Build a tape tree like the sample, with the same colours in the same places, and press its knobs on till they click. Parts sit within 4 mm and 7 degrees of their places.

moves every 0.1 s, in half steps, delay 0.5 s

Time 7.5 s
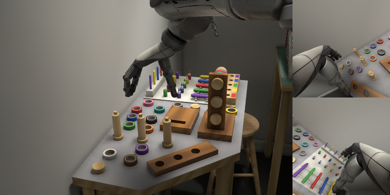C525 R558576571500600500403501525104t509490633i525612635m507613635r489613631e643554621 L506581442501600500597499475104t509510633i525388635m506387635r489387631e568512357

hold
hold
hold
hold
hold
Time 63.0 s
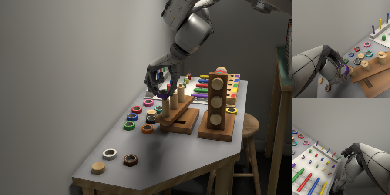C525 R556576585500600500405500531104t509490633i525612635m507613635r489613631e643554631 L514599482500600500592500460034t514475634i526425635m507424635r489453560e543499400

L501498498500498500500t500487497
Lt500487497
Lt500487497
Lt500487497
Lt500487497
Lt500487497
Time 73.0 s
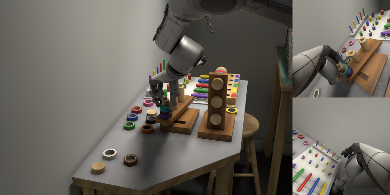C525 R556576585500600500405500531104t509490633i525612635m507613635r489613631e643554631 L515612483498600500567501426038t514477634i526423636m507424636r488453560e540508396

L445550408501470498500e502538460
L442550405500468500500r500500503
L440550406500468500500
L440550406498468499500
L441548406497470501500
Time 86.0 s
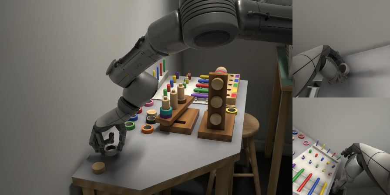C525 R556576585500600500405500531104t509490633i525612635m507613635r489613631e643554631 L472630449500600500599500512035t514475634i526423635m507424635r489457566e535524396

L569444594501504498500t500486497m500507498r500499499
L569444594501504498500t500486497i499508499r500498499
L572446593500506500500t500486497e507466572
L577450591500506500500t500486497e510466576
L587456584500508500500t500486497e512470574
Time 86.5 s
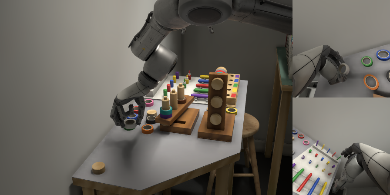C525 R556576585500600500405500531104t509490633i525612635m507613635r489613631e643554631 L486619468499600500600501508035t514475634i526424635m506424635r489456562e535514406

L594464576501508498500t500486497e514474571
L598476560501508498500t500486497
L596486544501508498500t500486497
L574498526500508500500t500486497
L547504513t500488498i499506499m500506499
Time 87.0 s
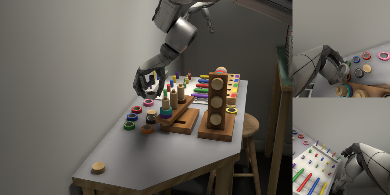C525 R556576585500600500405500531104t509490633i525612635m507613635r489613631e643554631 L506604495499600500600501503034t514475634i526424636m506425635r489453560e537505423

L523508503t499490498m500505499
L507506499t499491499i499505499
Lt499490498
Lt499490498
Lt499490498
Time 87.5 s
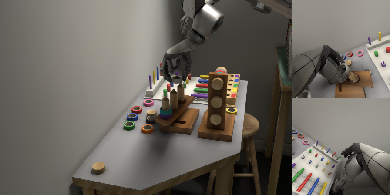C525 R556576585500600500405500531104t509490633i525612635m507613635r489613631e643554631 L529599510499600500600501496034t514475634i526424636m506425635r489453560e540499438

Lt499490498
Lt499490498
Lt499490498
Lt499490498
Lt499490498
L502498496t499490498
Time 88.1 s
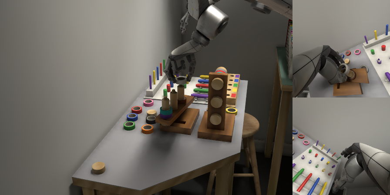C525 R556576585500600500405500531104t509490633i525612635m507613635r489613631e643554631 L531600511500600500600500495035t514475634i526424636m506425636r489453560e540500440

Lt499490498
Lt499490498
Lt499490498
L502508496t499490498
L500526496t499490498
L500544496t498490498
L500558496t498490498
L501558498501500503500t498490498
L503550499t498490498
L503532497t498490498
L502514496t498490498
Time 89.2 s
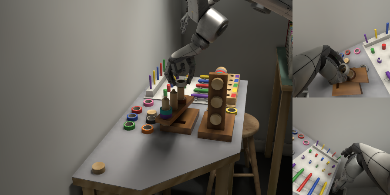C525 R556576585500600500405500531104t509490633i525612635m507613635r489613631e643554631 L531604510500600500600500495035t514475634i526424636m506425636r489453560e540501441

Lt498490498
Lt498489498
Lt498488497i499506498m501505498
Lt499494499i499503499m500503499
L501498498t500501500i500500501m499500500
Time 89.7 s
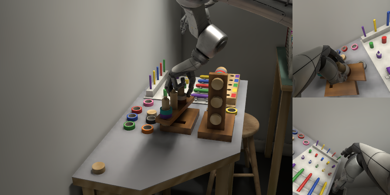C525 R556576585500600500405500531104t509490633i525612635m507613635r489613631e643554631 L531616510499600500600501495035t514475634i526424636m506425636r489453560e537510446

L501486498i500499500m499499500
L502468496i500499500m500499500
L502448496t500501500i500499500m500499500
L502434496i500499500m500499500e516456478
L489440489500498500500t499505500i500495500m500495500e513462473
L468458478500492500500t499507500i500492500m501491500r500502505
L445482471501484498500t499505500
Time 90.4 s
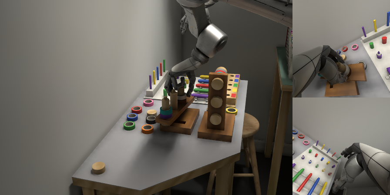C525 R556576585500600500405500531104t509490633i525612635m507613635r489613631e643554631 L531615510499600500600501495037t514477634i526423636m506424636r489453560e537510445

L429502473501476498500m500496500r500501506
L420526484500468500500r500501506
L413548501500460500500r500501505
L409564510500456500500r500501504
L404572506500454500500
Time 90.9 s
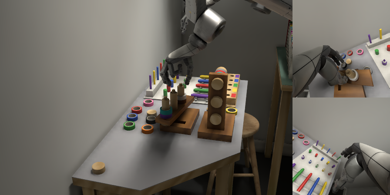C525 R556576585500600500405500531104t509490633i525612635m507613635r489613631e642554631 L527602508499600500600501499050t513483634i526416636m507416636r489454563e540501439

L405572499499456502500
L411570495501458503500i500501500
L428560496501466503500
L451542497501476503500
L472522499501486503500
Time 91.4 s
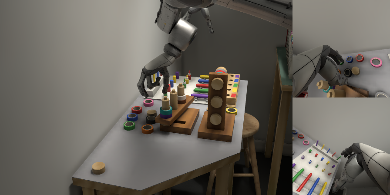C525 R556576585500600500405500531104t509490633i525612635m507613635r489613631e643554631 L504612506501600500595499531053t513484634i526414636m506414636r489456571e535512441

L487510499501492503500
hold
L501500498
hold
hold
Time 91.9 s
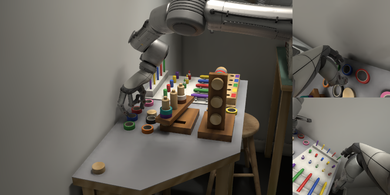C525 R556576585500600500405500531104t509490633i525612635m507613635r489613631e643554631 L486627506501600499581500558053t513484634i526415636m506414636r489456571e532531450

hold
L501510498t500498500i500503500m500502500
L501522498t501495500i500506500m500506500
L501528498t501492500i500506500m500509500
L502524496t501494500i500507500m500506500
L502512496502500501500t501496500i500506500m500506500
Lt501496500
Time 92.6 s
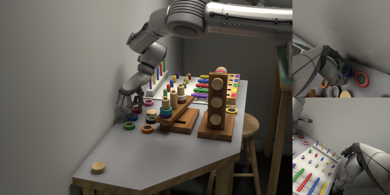C525 R556576585500600500405500531104t509490633i525612635m507613635r489613631e643554631 L484628506500600500580500560053t513484634i526415636m506414636r489456571e532533452

Lt500496499i499503499m500502499
Lt501490498i499504498m500503498r500500497
L501494498t501485497i499507498m500505498
L503488499t501486497r500500497
L513472499500502500500t501486497i499508499m500507498r500500497
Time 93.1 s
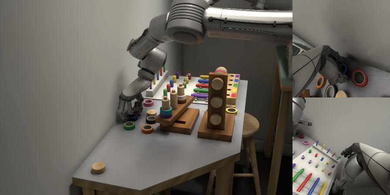C525 R556576585500600500405500531104t509490633i525612635m507613635r489613631e643554631 L484634506500600500580500560037t514477634i526424636m506423636r489456571e532537453

L528456501500506500500t501486497i499509498r500500497
L556438506500512500500t501486497r500500497
L581426508500516500500t501486497r500499497e511426489
L598414510500520500500t501486497r500499497
L601410512498522499500t501486497r500499497
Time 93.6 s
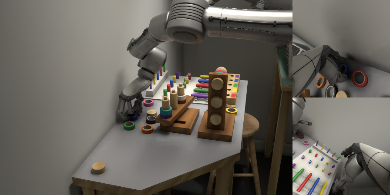C525 R556576585500600500405500531104t509490633i525612635m507613635r489613631e643554631 L484633506500600500580500560035t514475634i526424635m506424635r489456568e532536452

L599410513499522497500t501486497r500499497
L594414509499520497500t501486497
L597436506499520497500t501486497r500499499
L597462501499520497500t501486497
L579486498501516498500t501486497
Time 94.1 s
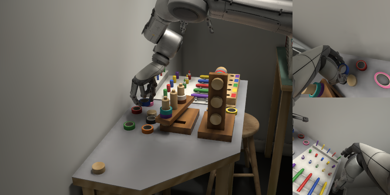C525 R556576585500600500405500531104t509490633i525612635m507613635r489613631e643554631 L497620508499600501585500552034t514475634i526425635m506425635r489455564e534520449

L549502497500510500500t501486497
L525506497t501486497
L512506498t500486497
L503502497499500497500t500486497
Lt500486497
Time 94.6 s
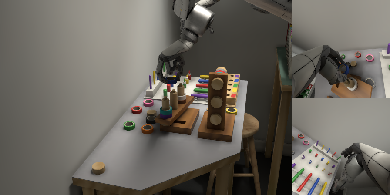C525 R556576585500600500405500531104t509490633i525612635m507613635r489613631e643554631 L524599511499600501594500533034t514476634i526425635m506425635r489454560e540503446

Lt500486497
Lt500486497
L501502498t500486497
L503512499502500501500t500486497
L503526497503500499500t500486497
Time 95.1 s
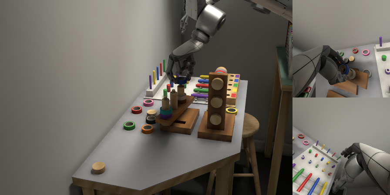C525 R556576585500600500405500531104t509490633i525612635m507613635r489613631e642554631 L531600511499600500596500529034t514476634i526425635m506425635r489454560e541502448

L502538496t500486497e493522512
L502548496t500486497
L502542496t500486497m500506499
L503532499t500486497
L501516498t500486497
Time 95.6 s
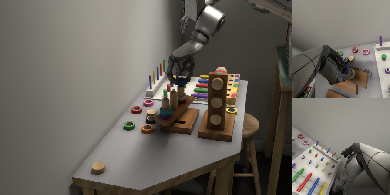C525 R556576585500600500405500531104t509490633i525612635m507613635r489613631e643554631 L531601511500600500596500529034t514476634i526425635m506425635r489454560e540503448

Lt500486497m500506498
Lt500485497
Lt500485497i499508499
Lt500489498i499506499m500504499
L502498496t500496500i500502500m500502500
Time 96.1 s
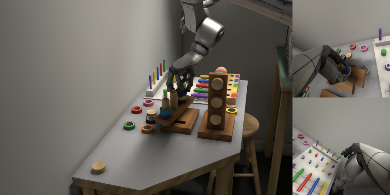C525 R556576585500600500405500531104t509490633i525612635m507613635r489613631e643554631 L531612511501600501596499529034t514476634i526425635m506425636r489454560e539509451

L502494496t500501500i500500499m500499500
L502476496i500499500
L501458498i500499500m500499500
L496454505500498500500t500501500i500499500m500499500
L486466512500492500500t500503500i500497500m500497500
L467494527500484500500t499506500i500493500m500492500r500501503
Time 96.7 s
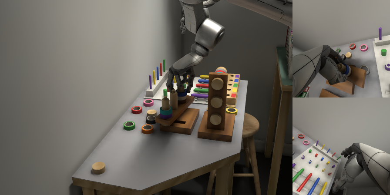C525 R556576585500600500405500531104t509490633i525612635m507613635r489613631e643554631 L531612511501600501596499529035t514476634i526425636m507425636r489454560e539509451

L445520538500476500500t499506500i499492500m500492500r500502506
L429538531499474502500t499503500r500503507
L420546516501476503500r500501506
L408554507501478503500r500500505
L397560507501474503500r500500503
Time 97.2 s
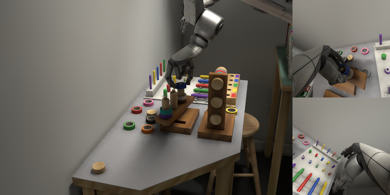C525 R556576585500600500405500531104t509490633i525612635m507613635r489613631e643554631 L531605511501600501595499530039t514478634i526423635m507423636r489454560e540505450

L394562506499474502500
L401560509501476503500
L424546505501482503500
L452528502501486503500
L477512499
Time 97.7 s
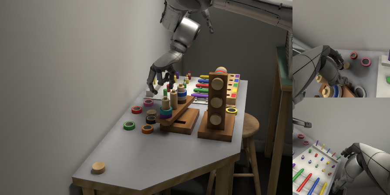C525 R556576585500600500405500531104t509490633i525612635m507613635r489613631e642554631 L511614519501600500586499550053t513484634i525415635m507415636r489456570e537518457

L490506498
L496502498
hold
hold
hold
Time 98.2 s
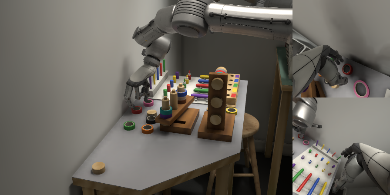C525 R556576585500600500405500531104t509490633i525612635m507613635r489613631e643554631 L490627521501600499575500566053t513484634i525414635m507415636r489457571e537537465

L502510496502498501500t500498500i500502500m500502500
L502522494t501495500i500505500m500506500
L502528496t501492500i500508500m500509500
L501522498t501495500i500505500m500506500
L503512499t501496500i500505500m500506500
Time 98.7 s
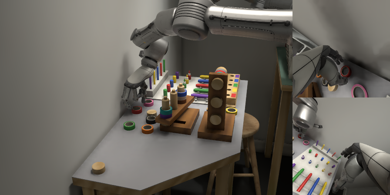C525 R556576585500600500405500531104t509490633i525612635m507613635r489613631e643554631 L488628521500600500575500567053t513484634i525414635m507415636r489457571e537538466

L503504497t501496500i500505500
Lt500499500i500501500m500501500
L502498496t500494499i500502500m500502499r500500499
L502494496t501488498i499504499m500505498r500500497
L502488496t501485496i499506498m500507497
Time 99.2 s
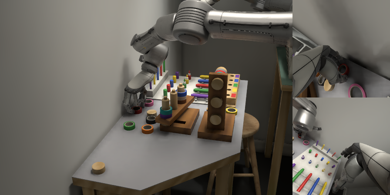C525 R556576585500600500405500531104t509490633i525612635m507613635r489613631e643554631 L488634521500600501574500567039t514477634i525422636m507423636r489457571e537542467

L509472489t501486496r500500497
L519454475500502500500t501485497i499508499m500509498r500500497
L535436452500504500500t501486497i499509499m500509498r500500497
L550424432500504500500t501486498r500500497
L558414418500506500500t501485497r500499497
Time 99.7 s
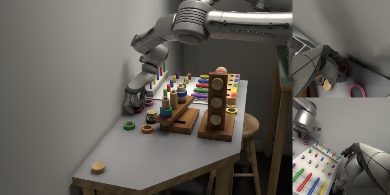C525 R556576585500600500405500531104t509490633i525612635m507613635r489613631e643554631 L488634521500600501574500567035t514476634i526424636m507424636r489457570e537542467

L561410415499506497500t501484496i500507498r500499497e501404418
L559414421499506497500t501484496
L556420428t501484497r500499498
L557438424499504497500t501485497
L561458421499504497500t501485497r500499499
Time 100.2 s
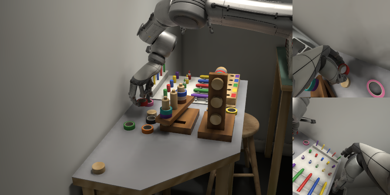C525 R556576585500600500405500531104t509490633i525612635m507613635r489613631e643554631 L494622513499600501575500566034t514476634i525425636m507426636r489457565e535528456

L549482434t501484497r499498499
L532500459t501484497
L515506480496500498500t501484497
L505506493t501484497
Lt501484497
